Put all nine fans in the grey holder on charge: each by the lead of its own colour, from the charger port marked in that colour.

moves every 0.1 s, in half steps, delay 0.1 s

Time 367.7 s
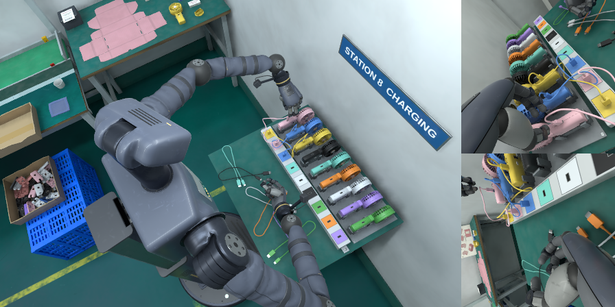C562 R494777358430491571539578549012t517528606i518566608m506543574r490540566l478539559e526728240 L525771434506600503452500588020t515471624i524436626m506436626r490460566l479461560e442701435

L503532499499504502500
L502530501
L500526500499502502500
L498514499
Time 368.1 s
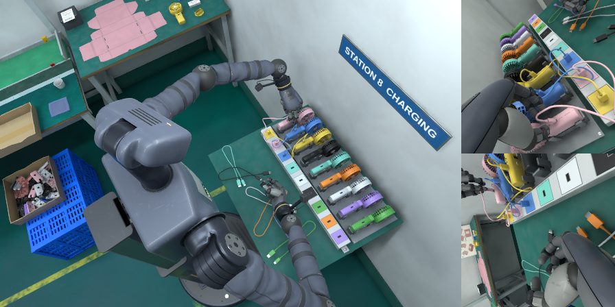C562 R494777358430491571539578549012t517528606i518566608m506543574r490540566l478539559e526728240 L525778434505600502455500589020t515471624i524436626m506436626r490460566l479461560e446705431

hold
hold
hold
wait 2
L501498503
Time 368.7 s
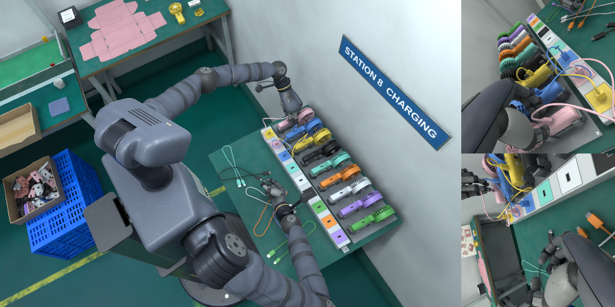C562 R494777358430491571539578549012t517528606i518566608m506543574r490540566l478539559e526728240 L525780434504600502455500589020t515471624i524436626m506436626r490460566l479461560e447706430

hold
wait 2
Lt500495500i500507499m500506499
hold
Li499506500m500505500
